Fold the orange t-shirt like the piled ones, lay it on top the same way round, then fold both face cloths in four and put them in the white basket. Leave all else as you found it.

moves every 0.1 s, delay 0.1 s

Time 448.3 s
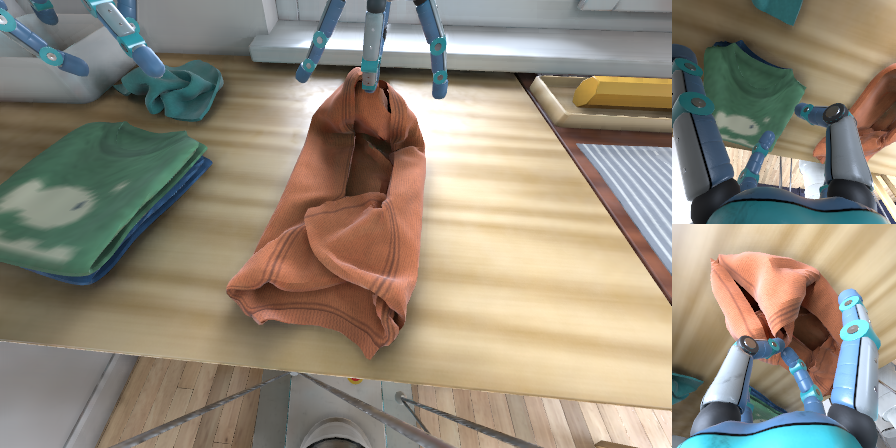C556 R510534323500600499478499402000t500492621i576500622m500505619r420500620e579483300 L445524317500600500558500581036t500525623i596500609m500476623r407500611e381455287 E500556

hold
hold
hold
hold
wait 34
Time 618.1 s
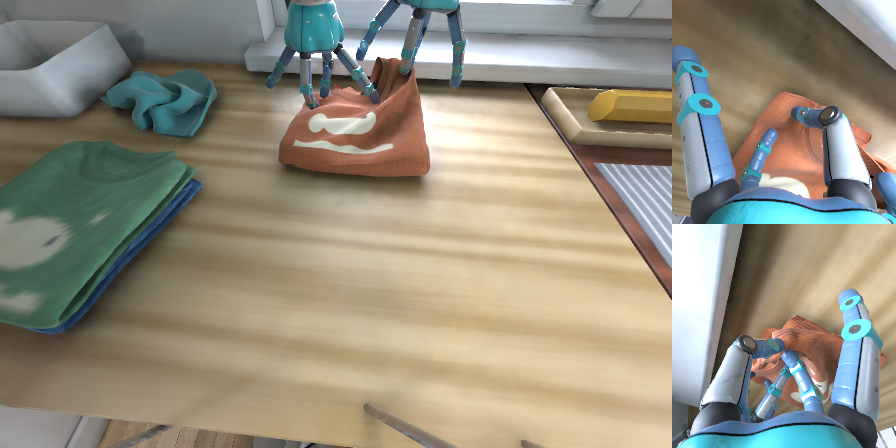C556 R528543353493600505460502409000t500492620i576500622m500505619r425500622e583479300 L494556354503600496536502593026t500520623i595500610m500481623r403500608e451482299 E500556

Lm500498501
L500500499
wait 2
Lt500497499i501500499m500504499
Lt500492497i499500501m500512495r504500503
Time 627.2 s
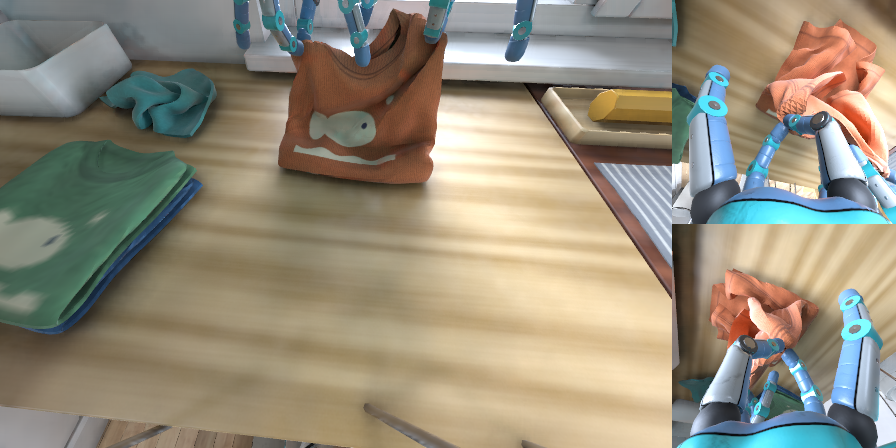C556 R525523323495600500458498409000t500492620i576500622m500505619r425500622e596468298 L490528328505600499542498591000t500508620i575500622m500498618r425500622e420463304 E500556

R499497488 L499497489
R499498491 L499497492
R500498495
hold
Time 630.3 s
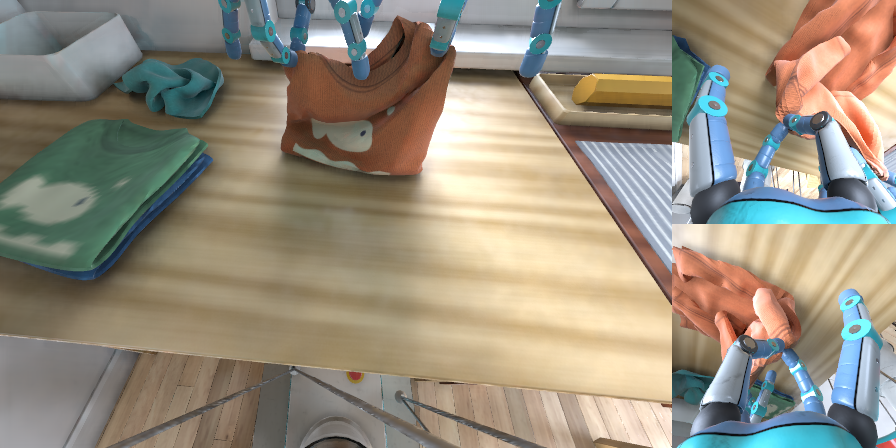C556 R524523314495600500458498409000t500492620i576500622m500505619r425500622e597468298 L489527320505600499542499591000t500508620i575500622m500498618r425500622e417462304 E500556

R498504481 L498503482499499500500
R498505481499500500500 L498503482
R498505482 L498503483499500500500
R498505482499500500500 L498504483
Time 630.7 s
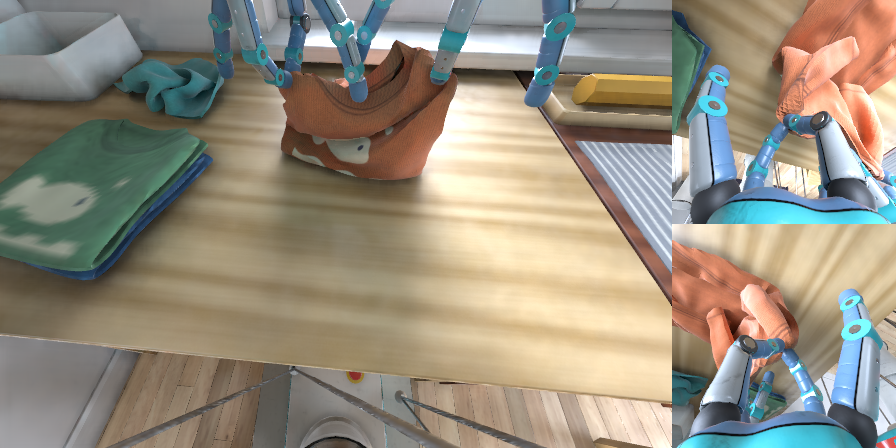C556 R523525306495600499458496409000t500492620i576500622m500505619r425500622e597470298 L488529313505600498541500591000t500508620i575500622m500498618r425500622e415463303 E500556

R499506482 L499504483499500500500
R499507482499500500500 L499505483
R499507483 L499506484499500501500
R499508483499500500500 L498506484499500501500
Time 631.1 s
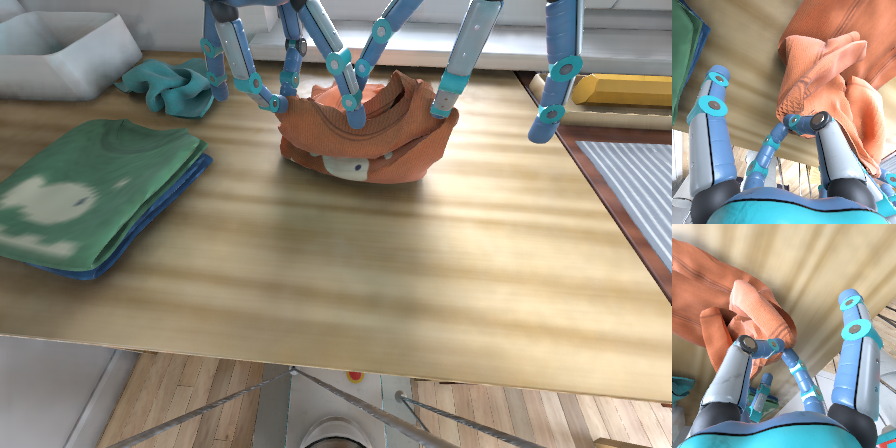C556 R522528299495600497458495409000t500492620i576500622m500505619r425500622e597473297 L487532306505600497541501591000t500508620i575500622m500498618r425500622e414464303 E500556

R499509484 L498507484
R498510483499499500500 L499508484499500500500
R498510483498499499500 L499509484
R499511484 L499509484499500501500
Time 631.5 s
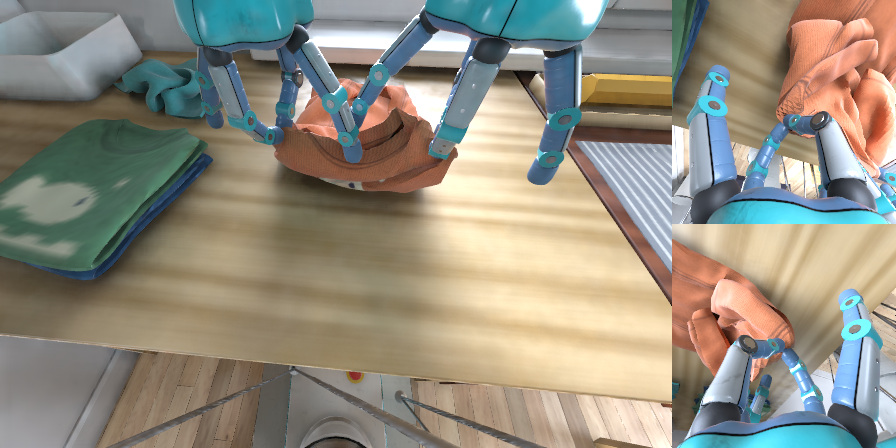C556 R521533292495600496459494409000t500492620i576500622m500505619r425500622e596477297 L487535299504600495541503591000t500508620i575500622m500498618r425500622e414466303 E500556

R500512485 L499510485
R499512486499500500500 L499510486499500501500
R499512487 L499510486
R499513487499500500500 L499511487499500500500
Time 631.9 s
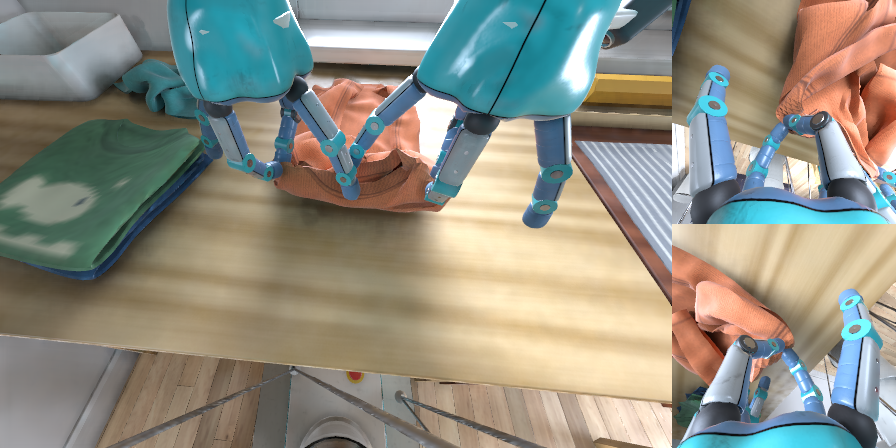C556 R521539286496600494459493409000t500492620i576500622m500505619r425500622e595481297 L486540293503600494541504591000t500508620i575500622m500498618r425500622e415470303 E500556

R499514487 L499512488499500500500
R499514489499500500500 L499511489
R499514490 L499512490499500500500
R500514490 L499512491
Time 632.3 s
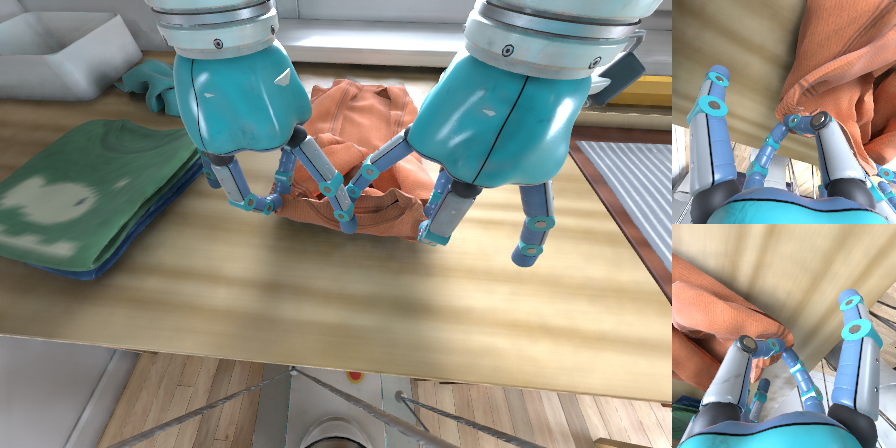C556 R520545281496600493459492409000t500492620i576500622m500505619r425500622e594486296 L486546288503600493541506591000t500508620i575500622m500498618r425500622e415474302 E500556

R499513491 L499511493
R499512493499500500500 L500510493
R499509495 L500508495
R500507496 L499505496
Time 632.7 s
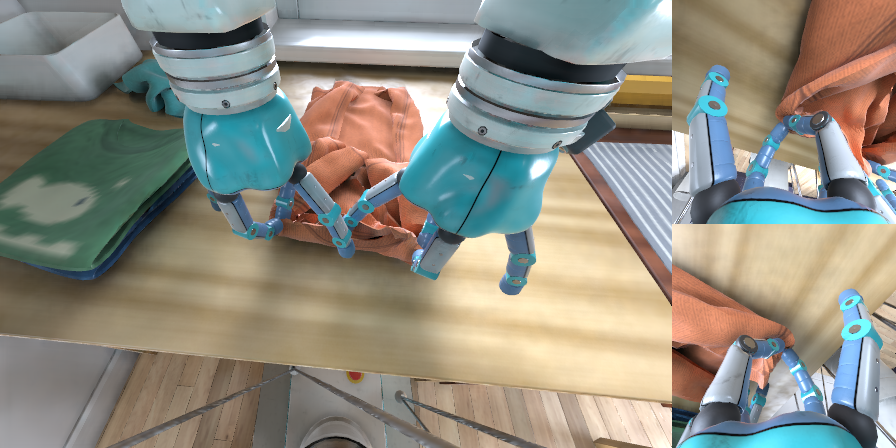C556 R520551277496600492459491409000t500492620i576500622m500505619r425500622e593490294 L485551285503600492541506591000t500508620i575500622m500498618r425500622e416478302 E500556

L499502498
hold
hold
hold
R500499498t500521483i502500499m500472474r498500499 L500499496499500500500t500478483i502500499m500525476r498500499
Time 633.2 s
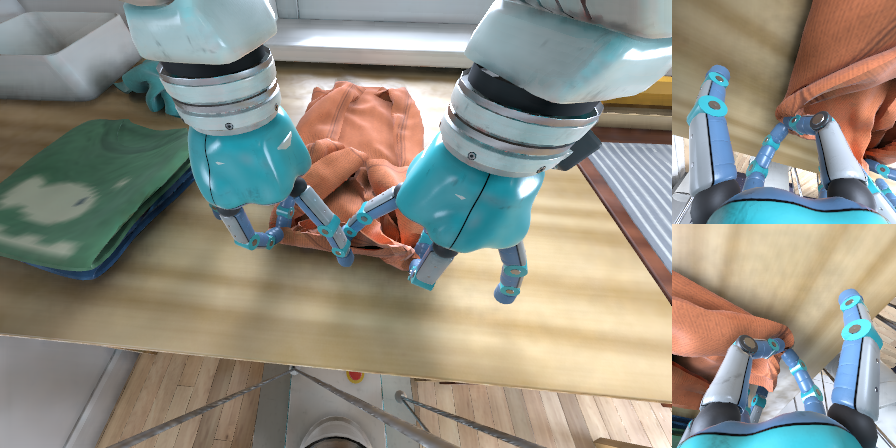C556 R520554276496600492459491409000t500492620i576500622m500505619r425500622e593492294 L485553284503600492541506591000t500508620i575500622m500498618r425500622e416479301 E500556

R500500496t500511493i509500495m500485490r490500494 L500500493t500489493i510500495m500512491r491500495
R500500495499500500500t500497501i513500493m500504502r488500494 L500500492t500502501i515500492m500494503r483500490
R500500495t500491503i516500490m500513504r482500488 L499500493t500509502i512500493m500486505e502498501
R499500495t500488503i513500491m500516504r488500492 L499500493499500500500t500512503i510500493m500482506r490500493e502500500
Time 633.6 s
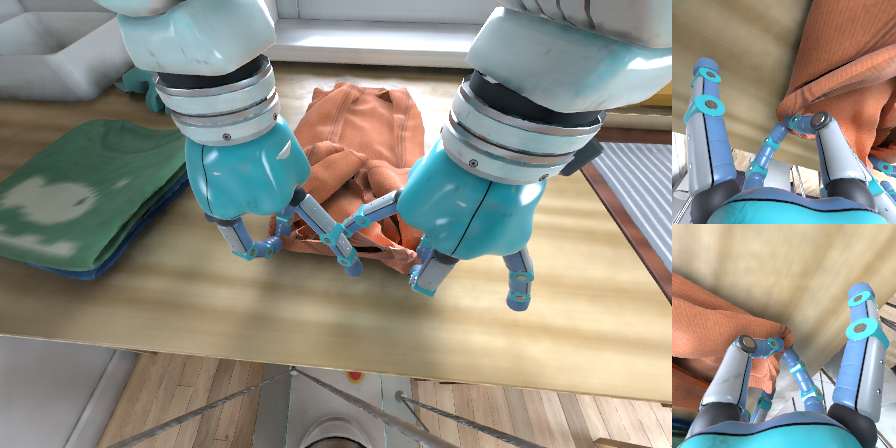C556 R520554275496600491459490409003t500490621i585500617m500507620r414500617e592492294 L485553282503600491541507591001t500509621i586500616m500495619r413500616e416480301 E500556

R499500495499500500500t500491502m500512503r495500496 L499500493t500508502i507500494m500487504r493500494e501500500
R500500496t500494500m500507501r497500497 L499500492499500500500t500506501i506500495m500491501r495500496e500501500
R500500496t500497500i502500498m500504500r497500497 L500500492m500496500e501502500
R500500495499500500500t500498500i501500499 L500500492499500500500t500503500m500497500e501504499
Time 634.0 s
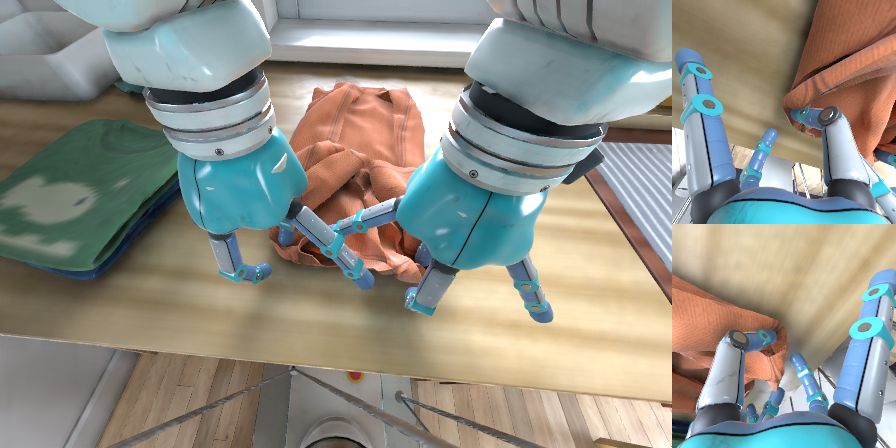C556 R520554273496599490459489409028t500479623i595500609m500520623r406500611e592493293 L485554279503599490541508591027t500520623i594500611m500480623r404500609e416479302 E500556

R499500495t500498500m500503500 L499500493t500503500i502500498m500497500
R499500495 L499500493
R500500496 L500500493
L500500495499500501500i502500498
